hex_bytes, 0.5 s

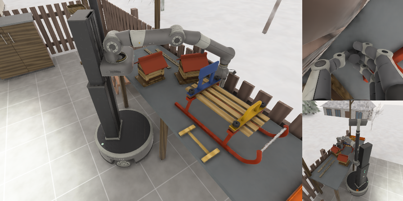R 513 834 1028, 0 100 1, -29 1 -96, 18, tips 0 -19 175, 30 10 176, 0 22 179, -30 12 176. Base. Camera 867, -1 69 72, 100 2 0

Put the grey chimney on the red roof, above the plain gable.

7E47FD6C3800800800FBA8008317F28007F37FF8007F27FD800800800800800800
